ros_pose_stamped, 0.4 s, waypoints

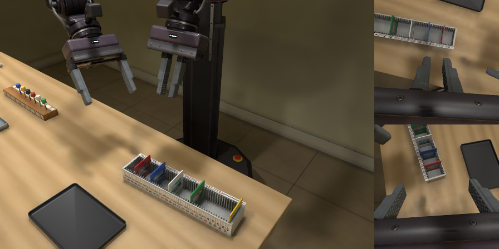R 533 -166 178, 49 43 -75, 74 -67 10, 95. L 538 -41 193, 39 -18 -90, -39 -92 2, 18. Camera 1089 56 490, -82 -8 -56, -10 99 0
right_pose: {position: {x: 0.5327, y: -0.1663, z: 0.1780}, orientation: {x: -0.850, y: -0.394, z: -0.336, w: 0.099}}
right_gripper: {position: 0.0950}
left_pose: {position: {x: 0.5376, y: -0.0411, z: 0.1933}, orientation: {x: 0.956, y: -0.192, z: 0.216, w: 0.053}}
left_gripper: {position: 0.0176}

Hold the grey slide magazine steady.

right_pose: {position: {x: 0.5561, y: -0.1598, z: 0.1742}, orientation: {x: -0.777, y: -0.466, z: -0.362, w: 0.218}}
left_pose: {position: {x: 0.5787, y: -0.0842, z: 0.1879}, orientation: {x: 0.935, y: -0.233, z: 0.261, w: 0.062}}
